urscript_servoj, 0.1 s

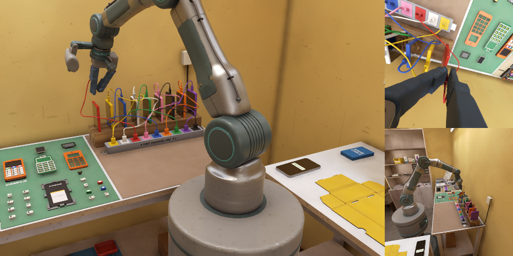R joints -37 29 88 4 46 11, 553 408 219, 21 22 -95, -40 91 13, 5. Torso joints 171. Base. Camera -764 212 622, 91 -11 -39, -11 -99 3
servoj([-0.6427, 0.5093, 1.5278, 0.0777, 0.7968, 0.2005])
rq_move(240)
set_torso([0.171])
set_base([0.000, 0.000, 0.0000])

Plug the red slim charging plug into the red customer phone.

servoj([-0.6415, 0.5367, 1.5238, 0.0577, 0.7429, 0.2055])
rq_move(255)
set_base([0.000, 0.000, 0.0002])
